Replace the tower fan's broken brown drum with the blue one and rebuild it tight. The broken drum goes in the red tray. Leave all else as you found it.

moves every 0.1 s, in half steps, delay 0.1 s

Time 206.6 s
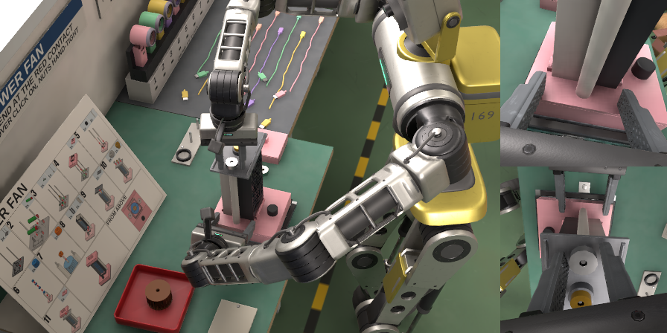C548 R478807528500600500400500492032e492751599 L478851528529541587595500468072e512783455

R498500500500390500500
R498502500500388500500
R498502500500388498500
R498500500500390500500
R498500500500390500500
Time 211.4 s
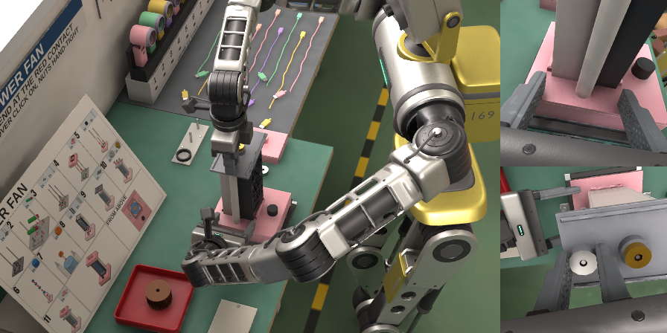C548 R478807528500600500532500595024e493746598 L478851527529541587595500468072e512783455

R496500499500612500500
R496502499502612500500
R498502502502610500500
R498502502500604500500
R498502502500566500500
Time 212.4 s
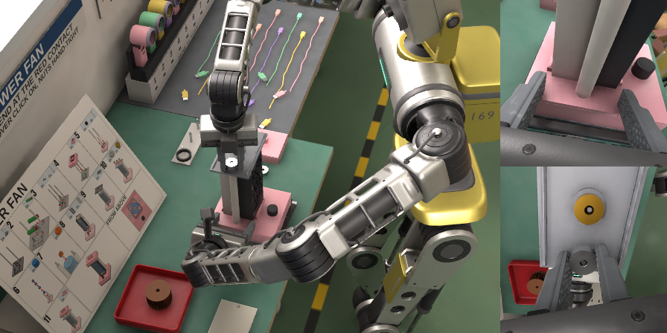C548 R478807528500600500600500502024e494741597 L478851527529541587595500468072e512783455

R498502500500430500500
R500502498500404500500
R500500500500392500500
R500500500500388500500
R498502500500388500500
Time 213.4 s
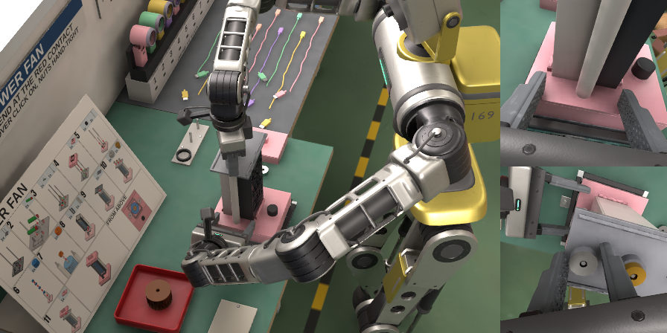C548 R478807528500600500472500596032e493747599 L478851528529541587595500468072e512783455

R498500500500390500500
R498502500500390500500
R500502500500388500500
R500502500500388500500
R498500500500388500500
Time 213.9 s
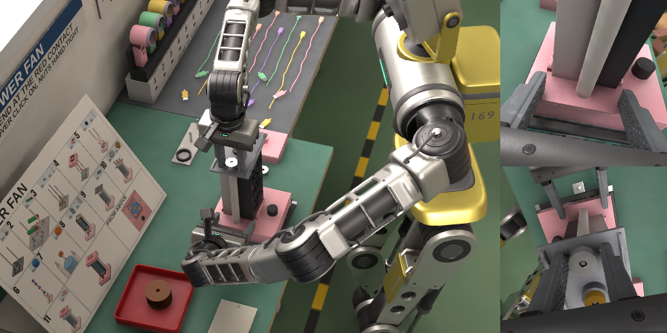C548 R478807528500600500403500523032e492750599 L478851528529541587595500468072e512783455

R498500500500390500500
R500502498500390500500
R500502500500388500500
R498500500500388500500
R498500500500388500500
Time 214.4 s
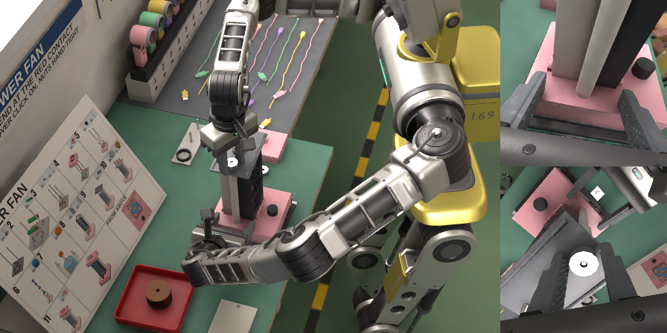C548 R478807528500600500431500428032e492753599 L478851527529541587595500468072e512783455

R498502500500390500500
R500502500500390500500e500498500
R500500500500388500500
R498500500500388500500
R498502500500390500500
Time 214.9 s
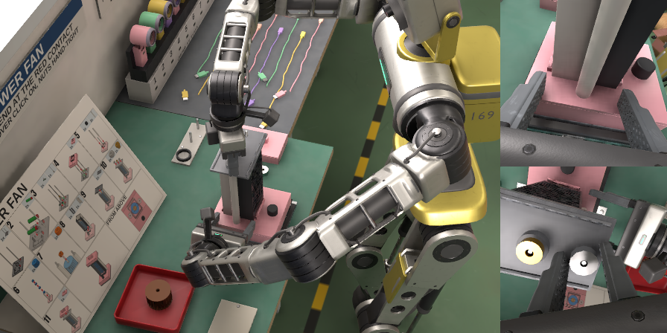C548 R478807528500600500528500404032e492753599 L478851527529541587595500468072e512783455

R498502500500390500500
R498500500502388500500
R498500500502396500500
R500500498500434500500
hold
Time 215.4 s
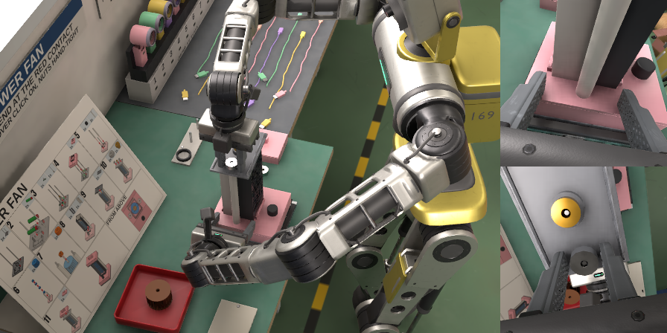C548 R478807528500600500595500469032e492755599 L478851527529541587595500468072e512783455

R498502500
hold
hold
hold
R498500500500518500467
R498500500500540500500
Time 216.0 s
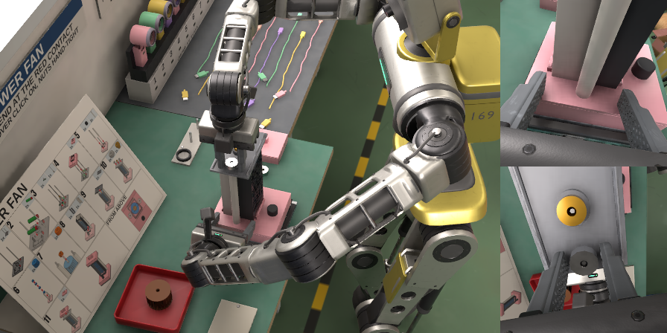C548 R478807528500600500596500472029e492755599 L478851528529541587595500468072e512783455

R498500500500570500500
R498500500500596500500
R498500500500608500500
R498500500500610500500
R498500500500612500500
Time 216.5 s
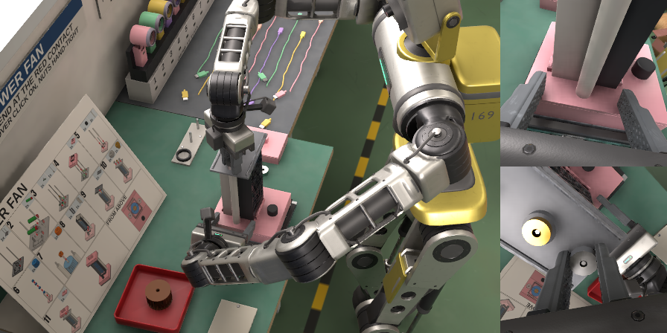C548 R478807528500600500548500412024e492755599 L478851528529541587595500468072e512783455

R498500500500612500500
R498500500500612500500
R498500500500612500500
R498500500500610500500e502488502
R498500500500610500500
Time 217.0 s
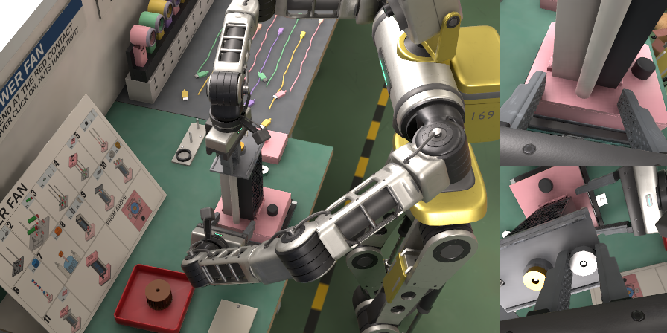C548 R478807528500600500448500415024e492754599 L478851528529541587595500468072e512783455

R498500500500612500500
R498500500500612500500
R498500500500612500500
R498500500500612500500
R498500500500610500500
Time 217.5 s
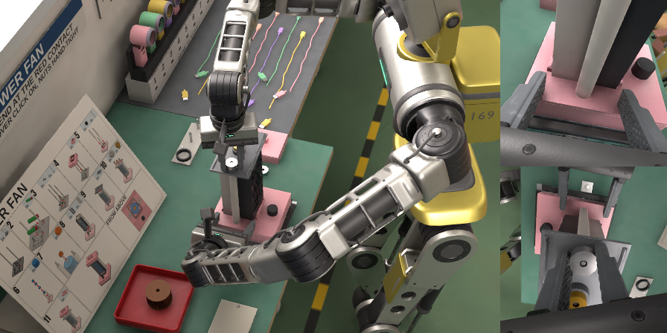C548 R478808528500600500400500502024e492751599 L478851528529541587595500468072e512783455

R498500500500610500500
R498500500500612502500
R498500500500612502500
R498500500500612500500e502484498
R498500500500612500500
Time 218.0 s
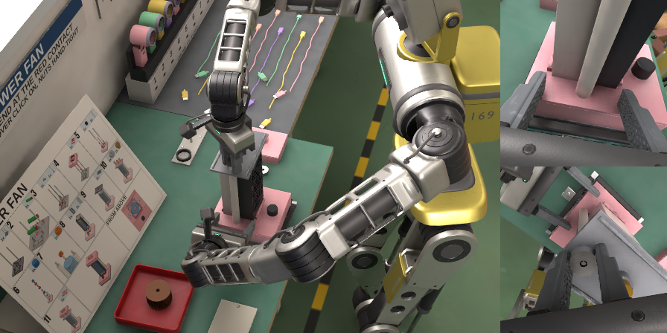C548 R478808528500600500451500587024e492749599 L478851527529541587595500468072e512783455

R498500500500614500500
R498500500500616500500
R498500500500614500500
R498500500500616500500
R498500500500616500500
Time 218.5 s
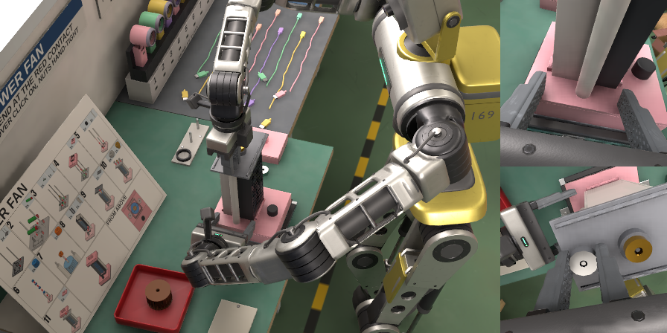C548 R478808528500600500549500587024e493746598 L478851527529541587595500468072e512783455

R498500500500616500500
R498500500500618500500
R498500500500612500500
R498500500500572500500
R498500500500532500500
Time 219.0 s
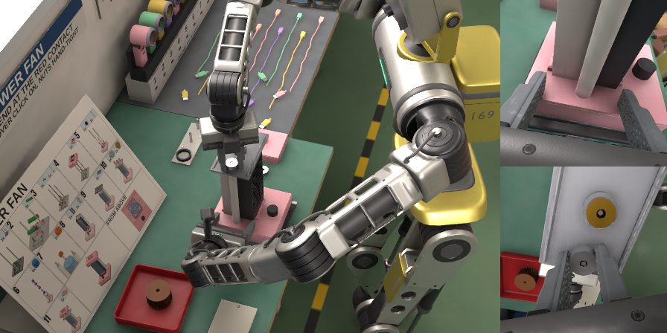C548 R478808528500600500600500509024e494742598 L478851528529541587595500468072e512783455

hold
hold
R498500500500490500510
R498500500500468500508
R498500500500436500500
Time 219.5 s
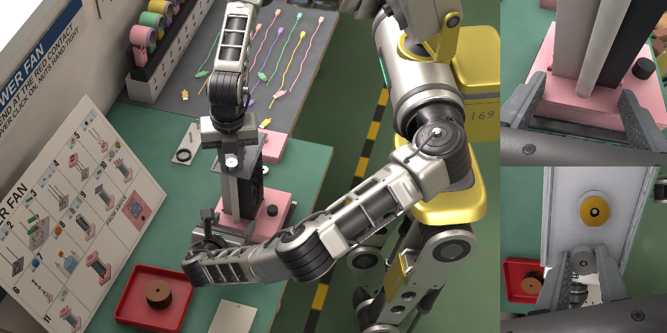C548 R478808528500600500599500511024e494742597 L478851528529541587595500468072e512783455

R498500500500410500500
R498500500500396500500
R498502500500394500500
R500502500500396500500
R500502500500396500500
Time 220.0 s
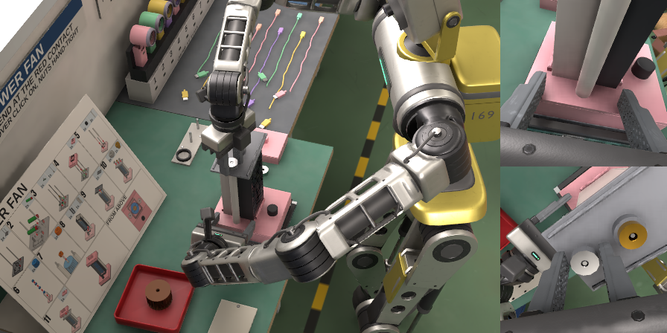C548 R478807528500600500557500582032e493745598 L478851528529541587595500468072e512783455

R500500500500396500500
R498502500500398500500
R498502500500398500500
R498500500500404500500
R498500500500440500500
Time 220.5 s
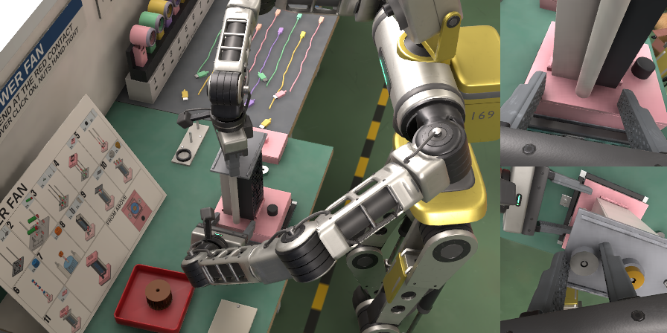C548 R478807528500600500465500594032e493748599 L478851528529541587595500468072e512783455

R498502500500478500500
hold
hold
R500500500500518500468
R500500500500540500500
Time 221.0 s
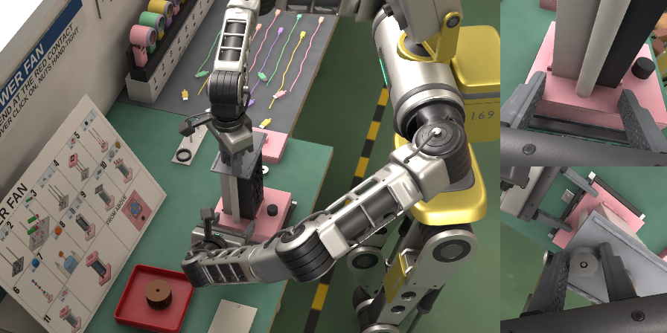C548 R478808528500600500450500587032e492749599 L478851528529541587595500468072e512783455

R500500500500568500500e502488498
R500500498500590500500
R500500498500600500500
R500500498500602500500
R500500498498604500500
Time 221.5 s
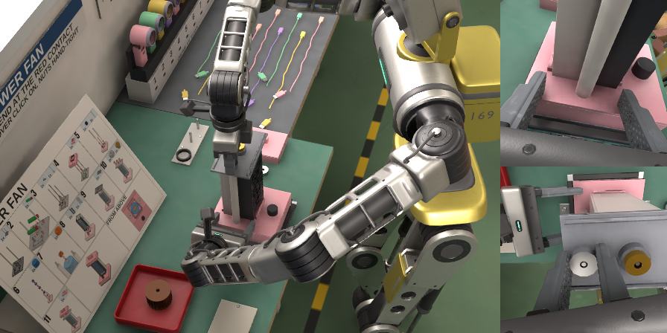C548 R478808528500600500522500598024e493747598 L478851528529541587595500468072e512783455

R500500498498604500500
R498500498498604500500
R498500498498604500500
R498500498498604500500
R498500498498598500500e505480497
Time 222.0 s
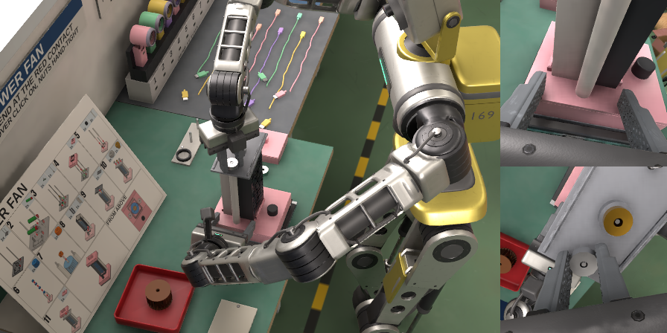C548 R478808528500600501593500538024e493744598 L478851528529541587595500468072e512783455

R498500498498562500500
R498500498498524500500
hold
hold
R498500498498502500510
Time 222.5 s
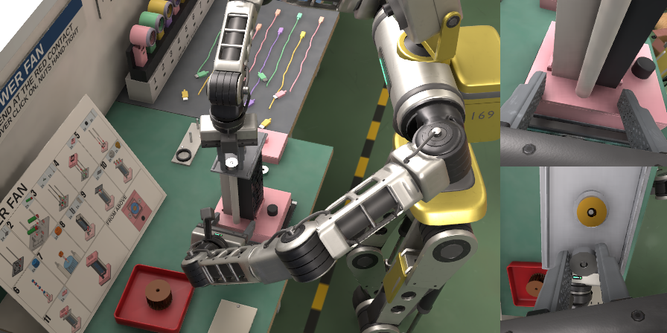C548 R478808528500600501600500502024e494741597 L478851528529541587595500468072e512783455

R498500498498502500509
hold
hold
R498500500
R498494500
R500484500
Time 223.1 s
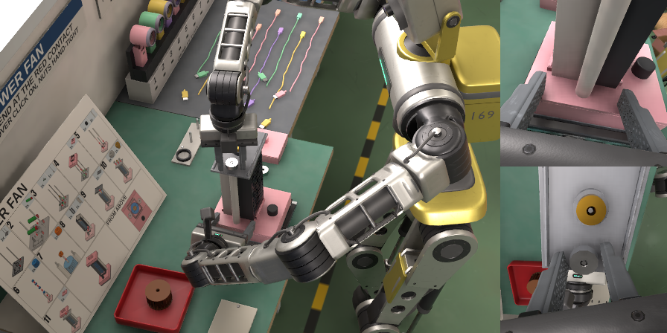C548 R478807528500600500600500501033e494741598 L478851527529541587595500468072e512783455

R500474500
R500468500500498500500
R499468504500488500500
R501470506500478500500
R504474515500470500500
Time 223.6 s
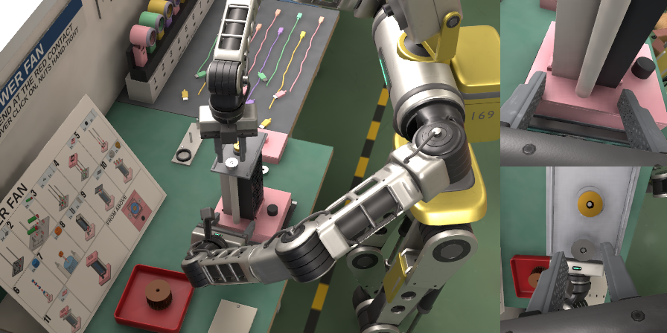C548 R478800528500600500600500505033e495738598 L478851527529541587595500468072e512783455

R505478523500466500500
R508486529500464500500
R511494536502464500500
R512500540502464500500
R514502543500464500500
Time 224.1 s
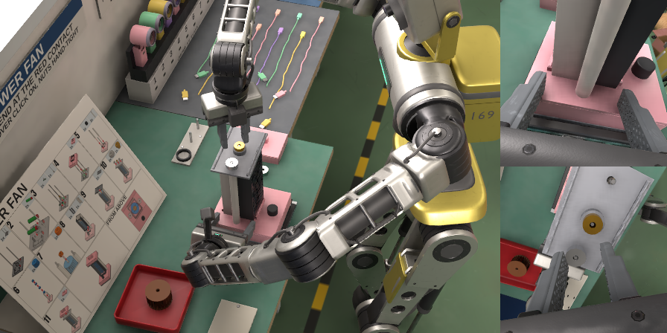C548 R480795535500600500593500535033e496736606 L478851528529541587595500468072e512783455

R515506545500464500500
R515510549500464498500
R515510549500464498500
R515508549500464500500
R515508549500464500500
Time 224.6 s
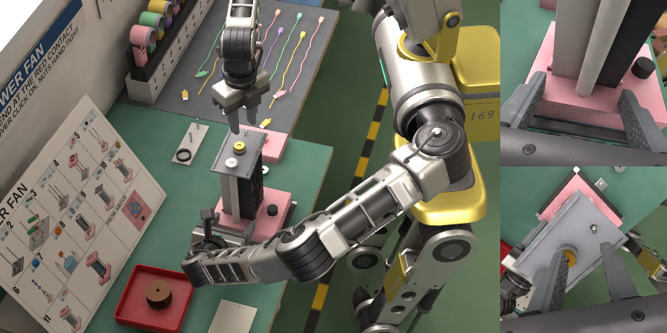C548 R485797548500600500576500565033e497738619 L478851527529541587595500468072e512783455

R515510549502464500500
R515510549502464500500
R513510547500464498500
R513514547500464498500
R515520549500464500500
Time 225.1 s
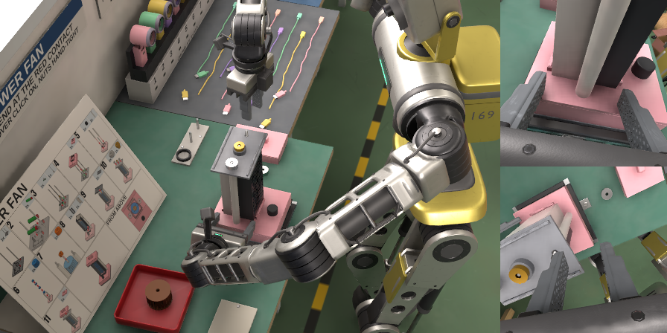C548 R489799561500600500549501587033e501741632 L478851527529541587595500468072e512783455

R515538549500466500500
R513558545502468500500
R508580529502478500500
R504598515500488500500
R501608506e494548501
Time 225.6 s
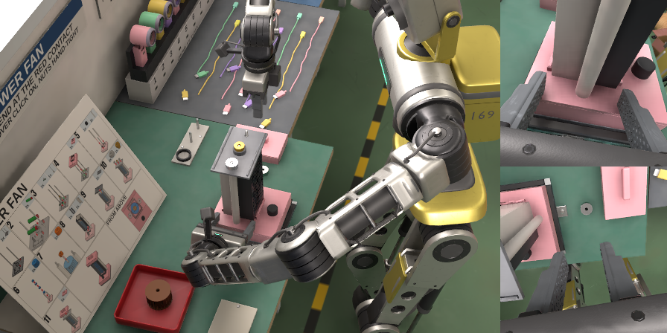C548 R493812573499600500522500598033e505749643 L478851528529541587595500468072e512783455

R500608502e490546488
R498606500500500500500
R500606500
R500602500
R498590500
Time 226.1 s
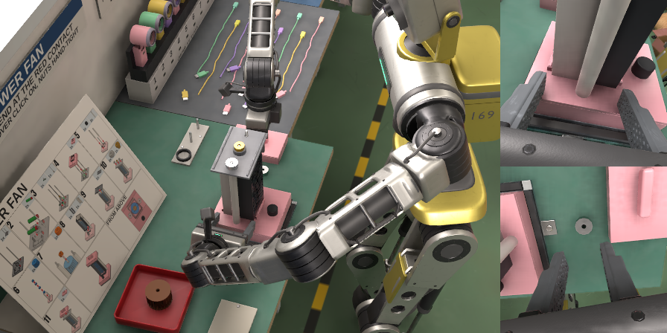C548 R493841573500600500519500598033e503764641 L478851527529541587595500468072e512783455

R498566500
R500542500
R500518500
hold
R498500500
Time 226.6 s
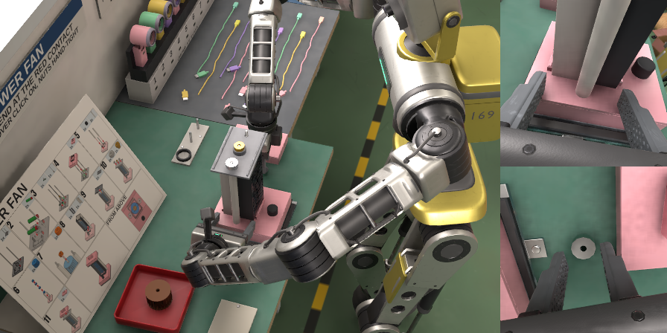C548 R493857573500600500519500598033e502773639 L478851527529541587595500468072e512783455

R498500500
hold
hold
R500516500e497502493
R500532500
R500536500
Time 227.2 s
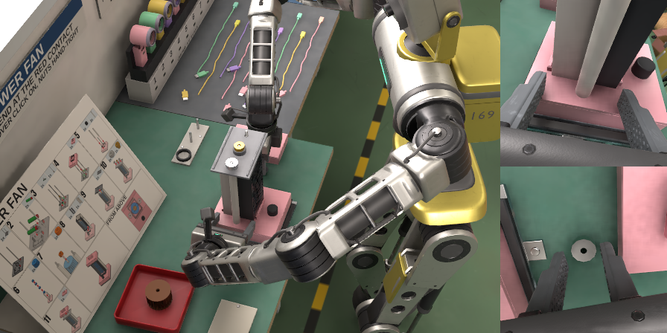C548 R494859573500600500519500598033e502773638 L478851527529541587595500468072e512783455

R498528500
R500516500
hold
hold
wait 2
R498500500500500500466
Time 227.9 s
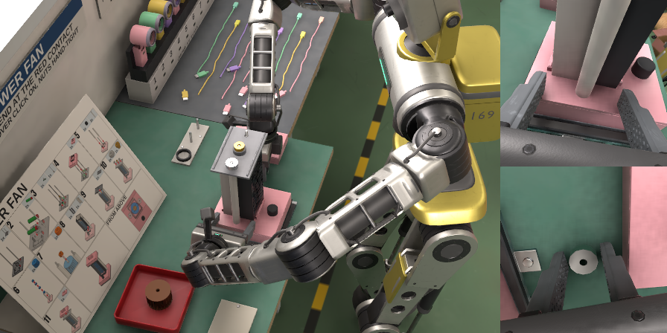C548 R494864573500600500519500598033e502776637 L478851527529541587595500468072e512783455

hold
hold
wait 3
R500496500
R500486500
R498468500
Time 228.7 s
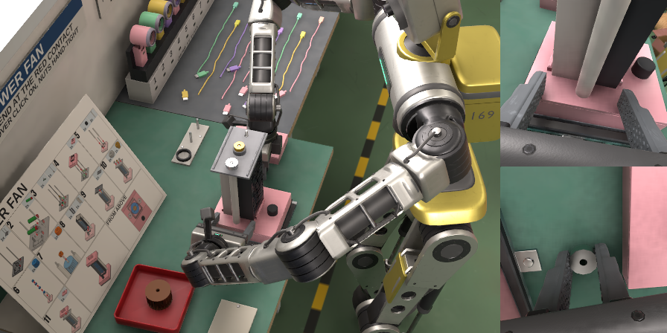C548 R494864573500600500519500598024e502776637 L478851528529541587595500468072e512783455

R498448500
R500426500500500498500
R500406500e502448514
R500396500e504438517
R498394500
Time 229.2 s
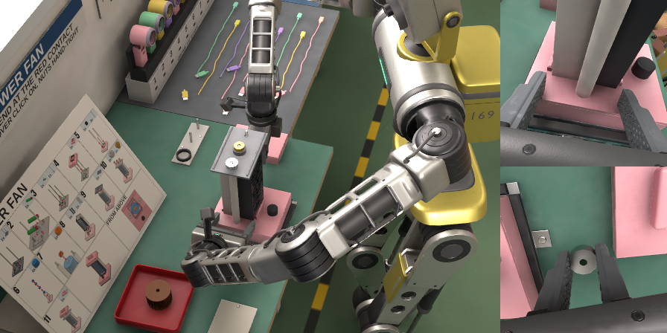C548 R493847573500600500520501598024e502767641 L478851528529541587595500468072e512783455

R498394500
R498396498500496500500
R497402491500488500500
R496412485500478498500
R493426481502470498500
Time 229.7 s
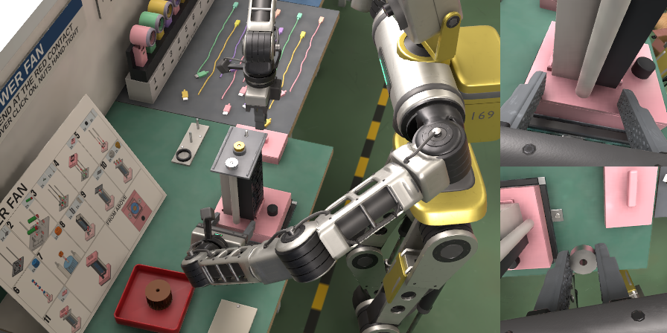C548 R493818573499600499515501599024e504752644 L478851528529541587595500468072e512783455

R491446478500466500500e493468477
R491462478500464500500
R491470478500464500500
R489474476500464500500
R489478476500464500500
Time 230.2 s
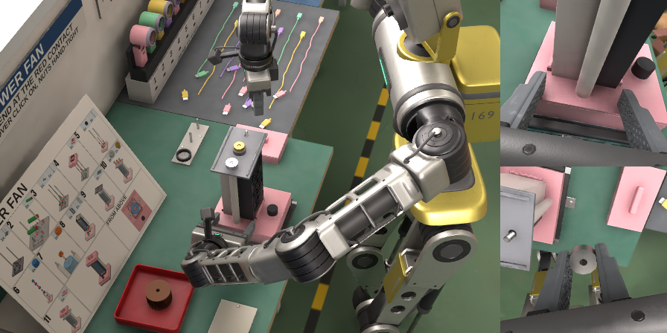C548 R492804567500600500484500599024e503745638 L478851528529541587595500468072e512783455

R491480478500464500500
R491480478500466500500
R491480478500466500500
R491480476500464500500
R491480476500464500500
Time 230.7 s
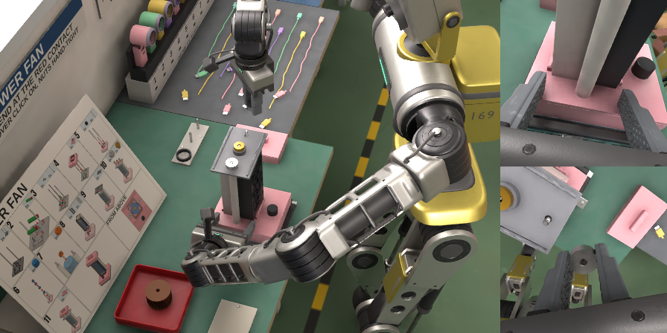C548 R489798561500600500452500588024e500743632 L478851528529541587595500468072e512783455

R491482478500464500500
R491482480500464500500
R493484481500464500500
R493486481498464500500
R493490481500464500500
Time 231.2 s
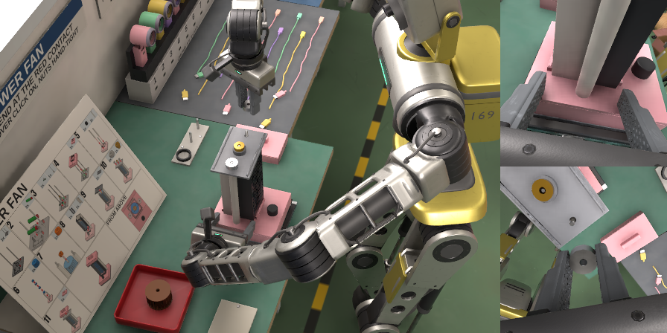C548 R487792555500600500425500566024e498742626 L478851528529541587595500468072e512783455

R493494483500464500500
R494498485500464500500
R494504489500466500500
R495510491500470500500
R497516495500478500500
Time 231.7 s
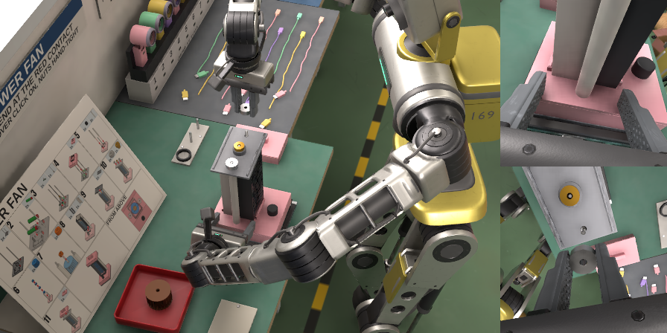C548 R486791551500600500407500537024e496743622 L478851528529541587595500468072e512783455

R498522498
R500520500500474500500
R498512500500434500500e500504502
R498504500500404500500e500504502
R498500500500396500500
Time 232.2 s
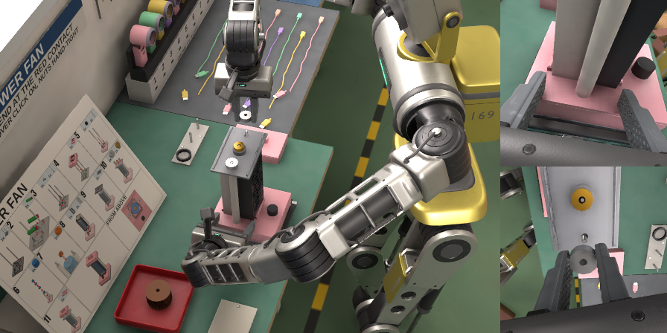C548 R486795550500600500400500505024e496746622 L478851528529541587595500468072e512783455

R500500500500394500500
R498500500500394500500
R498500500500394500500
R500500500500394500500
R500502500502392500500
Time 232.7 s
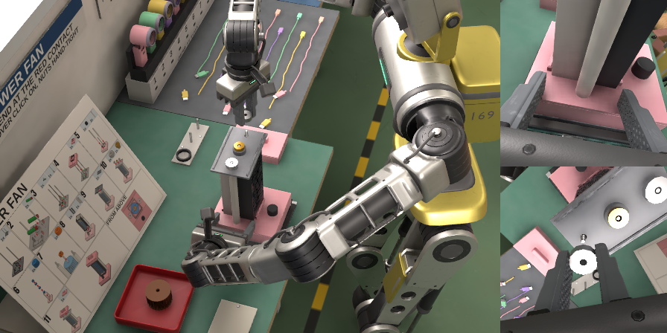C548 R486795550500600500441499419024e495749622 L478851528529541587595500468072e512783455

R498500500502392500500
R498500500500394500500
R498502500500394500500
R498502500500394500500e500502500
R500500500502394500500
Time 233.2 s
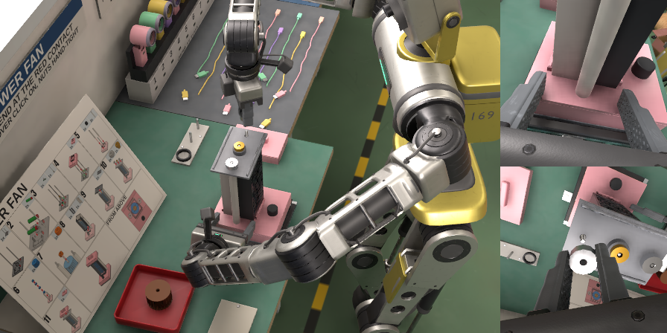C548 R486795551500600500536500407024e494753621 L478851528529541587595500468072e512783455

R500500500502394500500
R498500500500392500500
R498502500500416500500
R498502500500460500500
hold
